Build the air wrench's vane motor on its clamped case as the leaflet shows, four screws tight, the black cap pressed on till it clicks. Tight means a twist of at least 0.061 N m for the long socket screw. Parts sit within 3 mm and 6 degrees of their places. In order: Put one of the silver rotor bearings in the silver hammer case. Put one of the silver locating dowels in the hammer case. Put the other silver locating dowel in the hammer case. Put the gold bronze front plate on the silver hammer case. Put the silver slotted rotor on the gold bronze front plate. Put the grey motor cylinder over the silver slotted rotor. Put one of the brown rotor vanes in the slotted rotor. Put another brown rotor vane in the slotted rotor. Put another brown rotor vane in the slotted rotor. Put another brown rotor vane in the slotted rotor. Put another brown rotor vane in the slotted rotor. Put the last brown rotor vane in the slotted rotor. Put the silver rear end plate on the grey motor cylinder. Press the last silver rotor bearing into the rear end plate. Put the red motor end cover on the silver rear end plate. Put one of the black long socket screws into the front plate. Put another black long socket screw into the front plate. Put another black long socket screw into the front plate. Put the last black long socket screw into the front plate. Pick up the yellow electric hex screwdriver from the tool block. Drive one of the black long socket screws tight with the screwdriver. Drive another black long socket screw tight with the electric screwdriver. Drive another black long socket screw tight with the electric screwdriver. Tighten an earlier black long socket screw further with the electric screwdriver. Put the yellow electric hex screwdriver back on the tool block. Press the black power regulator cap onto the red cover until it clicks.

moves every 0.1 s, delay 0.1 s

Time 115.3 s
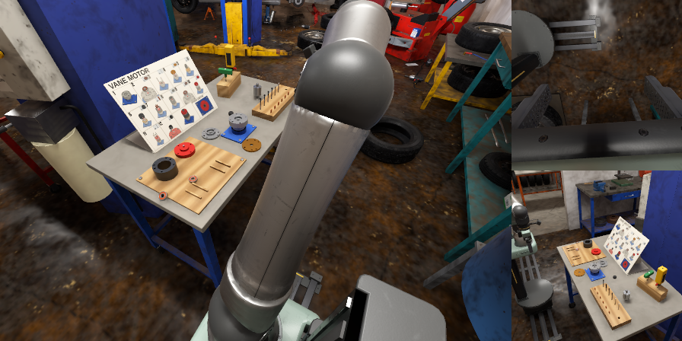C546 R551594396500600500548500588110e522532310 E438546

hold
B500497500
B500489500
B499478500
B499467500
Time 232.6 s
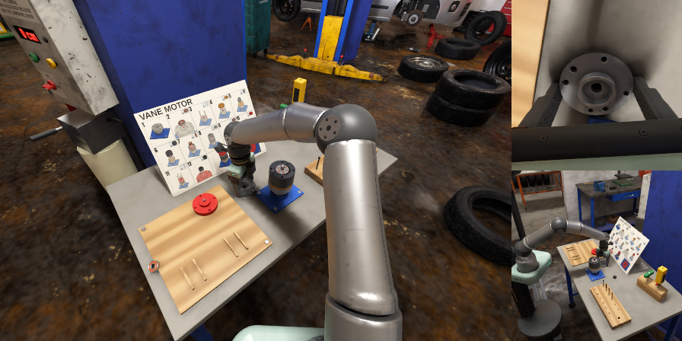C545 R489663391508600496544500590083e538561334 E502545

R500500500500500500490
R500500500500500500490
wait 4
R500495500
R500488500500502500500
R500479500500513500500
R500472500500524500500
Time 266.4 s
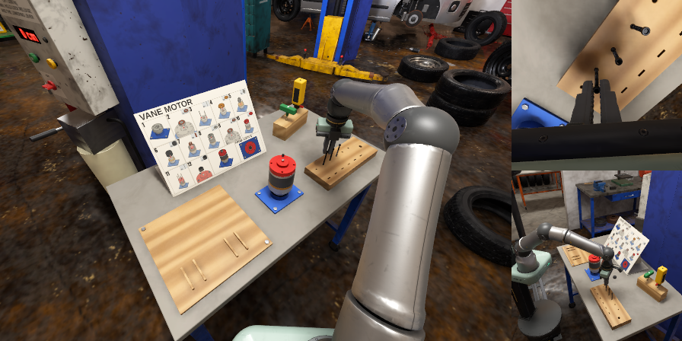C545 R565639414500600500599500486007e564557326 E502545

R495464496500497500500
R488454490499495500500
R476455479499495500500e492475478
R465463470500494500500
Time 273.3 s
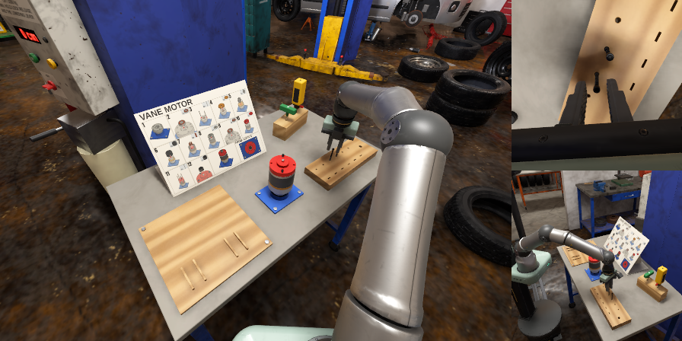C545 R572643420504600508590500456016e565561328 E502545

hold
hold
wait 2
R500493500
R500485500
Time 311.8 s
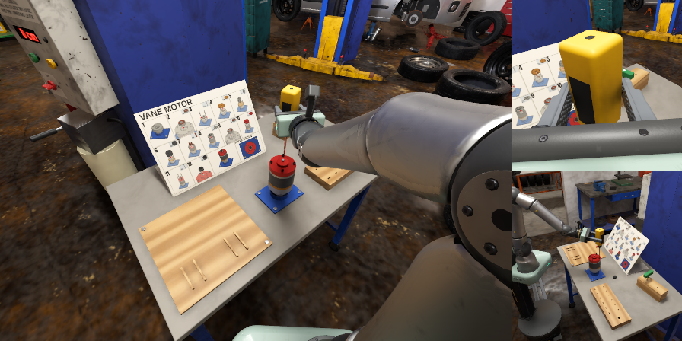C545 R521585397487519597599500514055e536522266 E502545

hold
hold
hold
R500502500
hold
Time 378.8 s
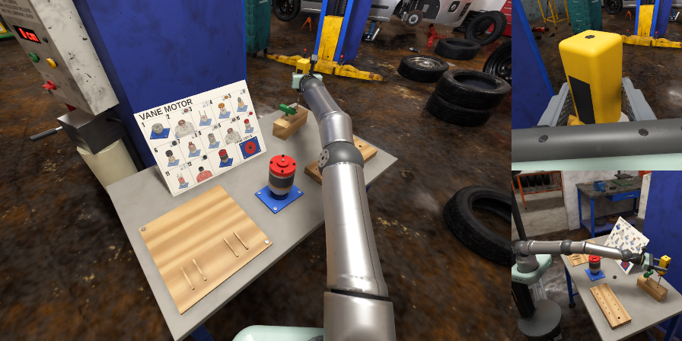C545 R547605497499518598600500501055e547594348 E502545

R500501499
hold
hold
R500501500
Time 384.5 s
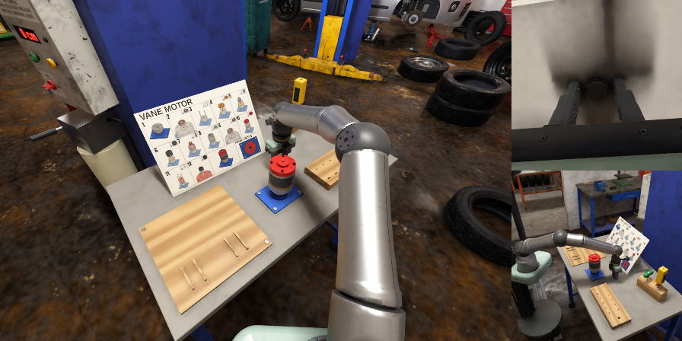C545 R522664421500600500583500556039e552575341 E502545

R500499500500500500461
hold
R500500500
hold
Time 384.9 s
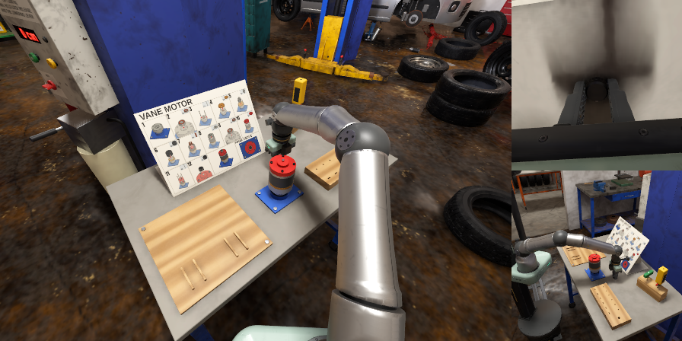C545 R522663421500600500583500556025e552575341 E502545

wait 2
R500495500
R500488500500501500500
R500473499500505500500
R500458497499509500500
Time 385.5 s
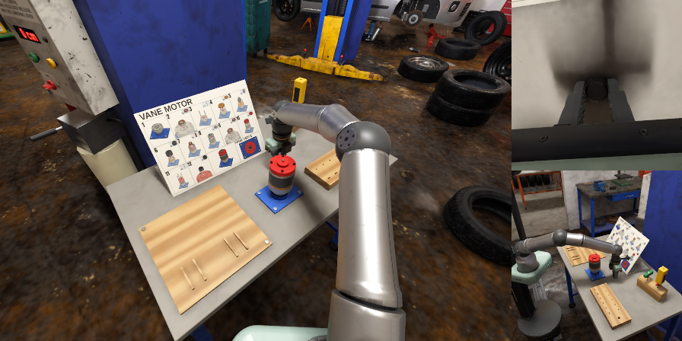C545 R522661421500600500583500555025e551574340 E502545

R499449493499511500500
R499448489500513500500
R499449481500513500500e503469478
R499452473500512500500
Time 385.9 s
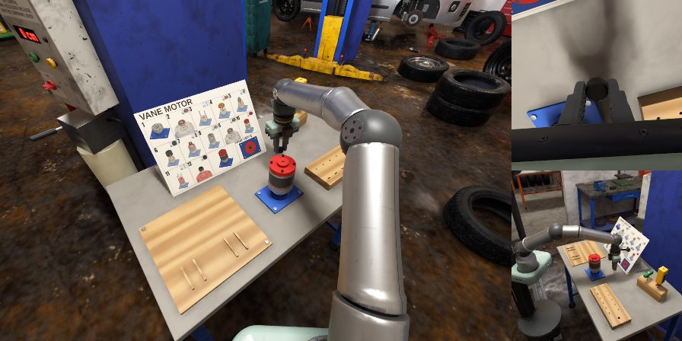C545 R522637417500600500592500538025e551559331 E502545

R498460465500511500500
R497467457499511500500
R497473452499511500500
R497479451499511500500
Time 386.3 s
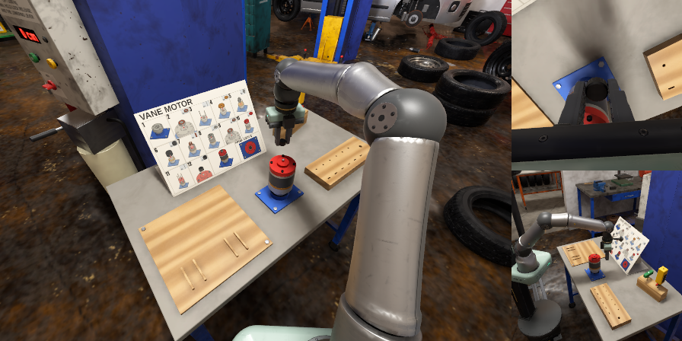C545 R521620400500600501598500522025e551542314 E502545

R497490457499510500500
R498501468499509500500
R499507483
R499508495500502500500
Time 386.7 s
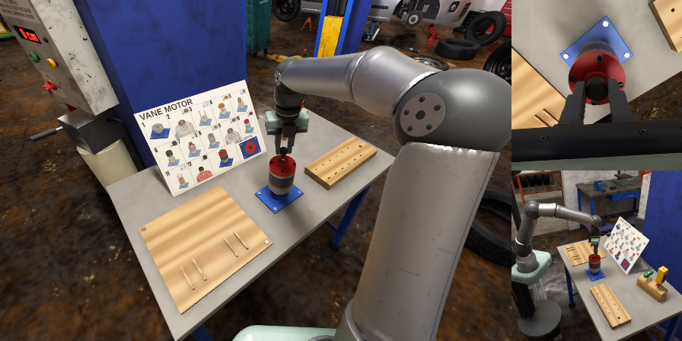C545 R520617384501600500600499507025e549534302 E502545

R500505500
hold
R500500500
hold
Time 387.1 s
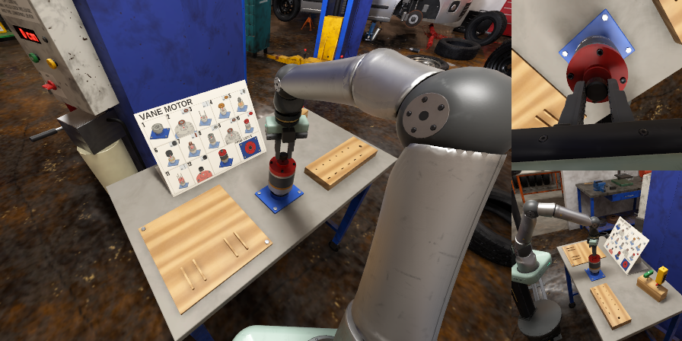C545 R520619383501600500600499506025e549534302 E502545

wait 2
R500503500
R501506500500500501500
R501506500
R500506500
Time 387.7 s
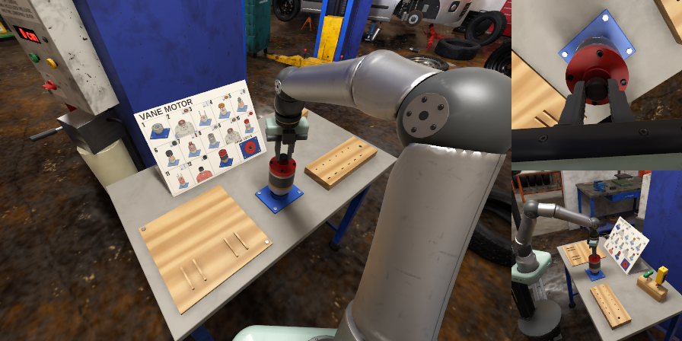C545 R520621383500600500600500507025e550534302 E502545

R500507500
R500507500
R500507500
R500509500e504503505
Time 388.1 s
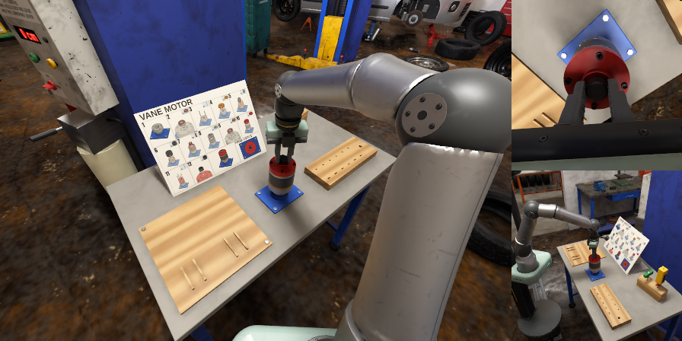C545 R520623383500600500600500506025e550535303 E502545

hold
R500507500
R500502500499500500500
R500498500
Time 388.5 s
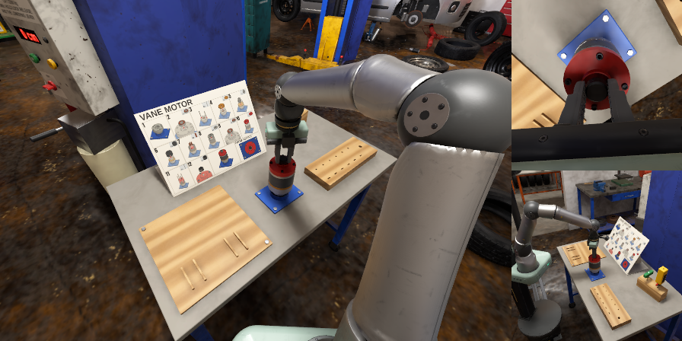C545 R520623383500600500600500507025e551535304 E502545

R500496500
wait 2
R500498500
R500499500500500500510
R500499500500500500508
hold
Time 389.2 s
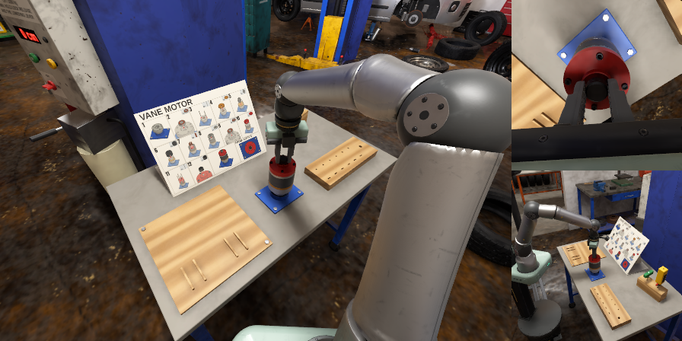C545 R520623383500600500600500507035e551535303 E502545

hold
R500499500
R500491499
R500481497500500500527
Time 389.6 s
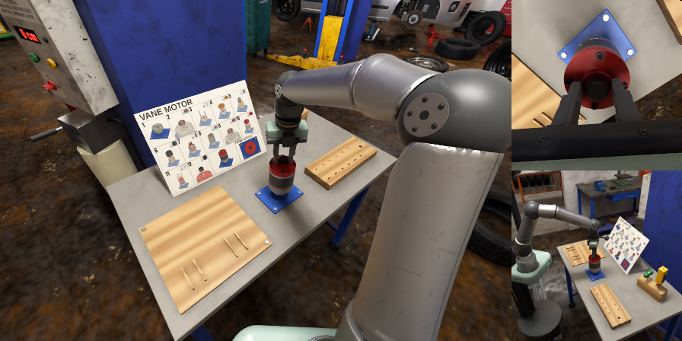C545 R520622383500600500600500507033e550535303 E502545

R501471491
R502464484
R503461479
R503462478
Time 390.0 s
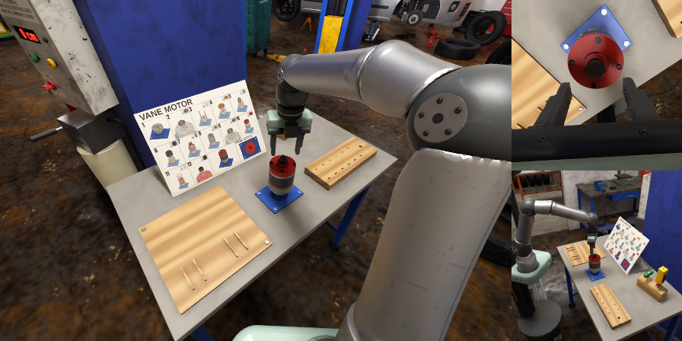C545 R521608378500600500600500507060e548529293 E502545

R502468482
R502477487
R501488494
hold
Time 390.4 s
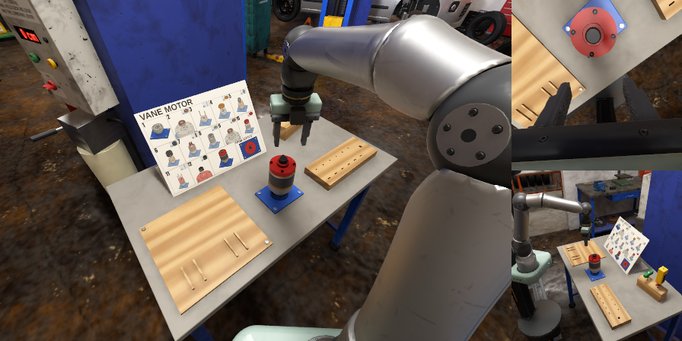C545 R522596371500600500600500507060e545526284 E502545

hold
hold
hold
hold
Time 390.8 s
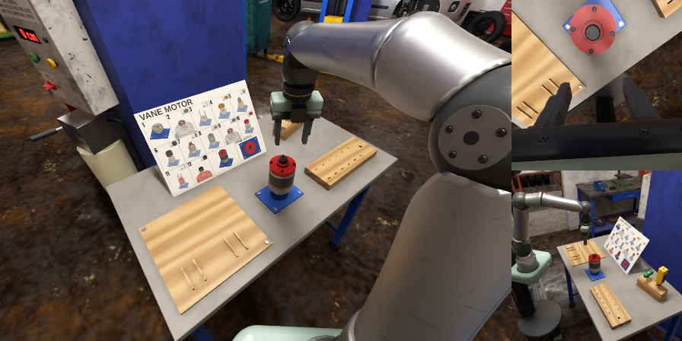C545 R521596371500600500600500507060e545526285 E502545

hold
hold
hold
hold
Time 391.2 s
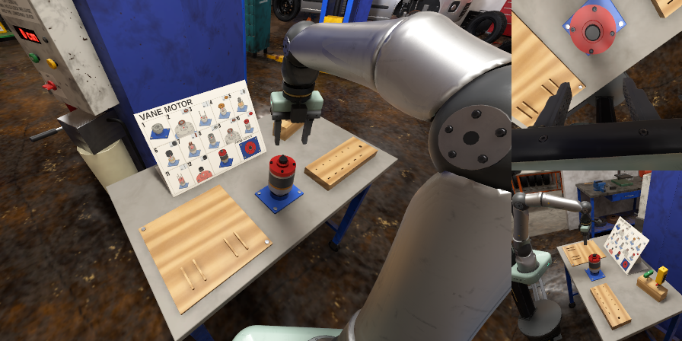C545 R521596371500600500600500507060e545526285 E502545

hold
hold
hold
hold
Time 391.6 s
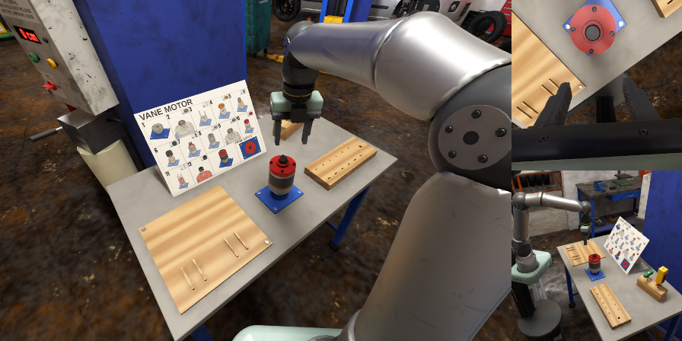C545 R521596371500600500600500507060e545526285 E502545

done
